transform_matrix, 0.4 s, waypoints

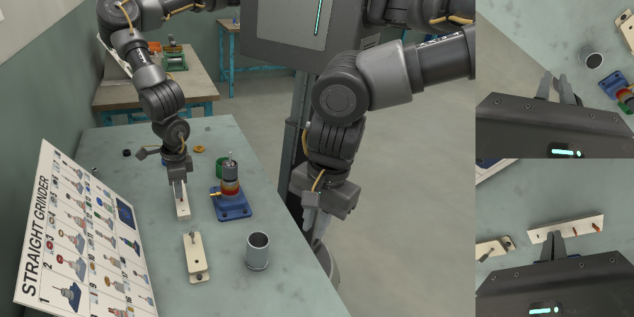R 454 -102 51, 0 0 -100, -52 -85 0, 2. L 422 298 181, 0 0 -100, -1 -100 0, 17. Base. Camera 822 460 607, -61 -56 -55, -68 73 2
right matrix: 0.853 -0.521 0.000 0.454 -0.521 -0.853 0.002 -0.102 -0.002 -0.002 -1.000 0.051; gripper: 0.002
left matrix: 1.000 -0.012 0.001 0.422 -0.012 -1.000 0.000 0.298 0.001 0.000 -1.000 0.181; gripper: 0.017
base: 0.000 0.000 0.000

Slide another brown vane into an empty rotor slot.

right matrix: 0.853 -0.522 0.000 0.449 -0.522 -0.853 0.003 -0.097 -0.001 -0.002 -1.000 0.088; gripper: 0.000
